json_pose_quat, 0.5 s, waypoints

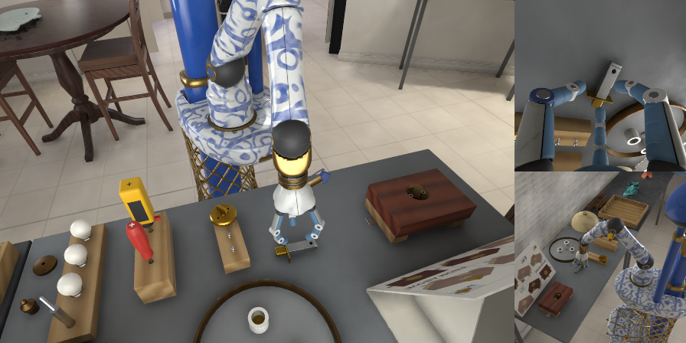R 510 -43 56, 12 -1 -99, 92 -37 12, 50, tips 0 -33 147, 28 16 147, -29 16 147. Base. Camera 868 -291 649, -67 30 -68, 46 89 -5
{"arm": {"position": [0.510, -0.043, 0.056], "rotation": [0.038, 0.826, 0.560, 0.049], "gripper": 0.050, "thumb": [0.000, -0.033, 0.147], "index": [0.028, 0.016, 0.147], "middle": [-0.029, 0.016, 0.147]}, "base": [0.000, 0.000, 0.000]}

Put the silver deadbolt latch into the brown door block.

{"arm": {"position": [0.531, -0.062, 0.035], "rotation": [-0.007, 0.828, 0.560, 0.002], "index": [0.029, 0.016, 0.147]}}
